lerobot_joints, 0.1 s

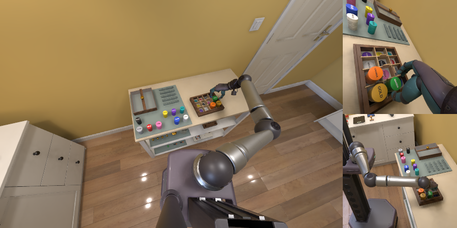R joints 58 99 93 58 -65 73 -69, 632 -182 85, 0 0 -100, 44 90 0, 54, tips 15 13 124, 23 81 125, 6 81 125, -10 40 66, -21 39 60. Torso joints 742. Base. Camera 11 155 812, 51 2 -86, 4 -100 0
{"j1.pos": 57.6, "j2.pos": 98.6, "j3.pos": 93.2, "j4.pos": 58.1, "j5.pos": -64.8, "j6.pos": 73.1, "j7.pos": -69.3, "grip.pos": 56, "thumb_x.pos": 15.1, "thumb_y.pos": 12.5, "thumb_z.pos": 124.1, "index_x.pos": 23.5, "index_y.pos": 80.7, "index_z.pos": 125.1, "middle_x.pos": 6.2, "middle_y.pos": 81.4, "middle_z.pos": 125.3, "ring_x.pos": -9.9, "ring_y.pos": 39.9, "ring_z.pos": 66.0, "little_x.pos": -21.1, "little_y.pos": 39.4, "little_z.pos": 59.8, "t1.pos": 741.5, "forward.pos": 0.0, "left.pos": 0.0, "turn_left.pos": 0.0}

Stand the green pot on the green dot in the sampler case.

{"j1.pos": 57.8, "j2.pos": 98.6, "j3.pos": 93.2, "j4.pos": 58.5, "j5.pos": -64.8, "j6.pos": 73.0, "j7.pos": -69.1, "grip.pos": 56, "thumb_x.pos": 15.1, "thumb_y.pos": 12.3, "thumb_z.pos": 124.2, "index_x.pos": 23.5, "index_y.pos": 80.5, "index_z.pos": 125.1, "middle_x.pos": 6.2, "middle_y.pos": 81.3, "middle_z.pos": 125.4, "ring_x.pos": -9.9, "ring_y.pos": 39.9, "ring_z.pos": 66.1, "little_x.pos": -20.8, "little_y.pos": 39.4, "little_z.pos": 59.9, "t1.pos": 741.5, "forward.pos": -0.1, "left.pos": -0.1, "turn_left.pos": 0.0}
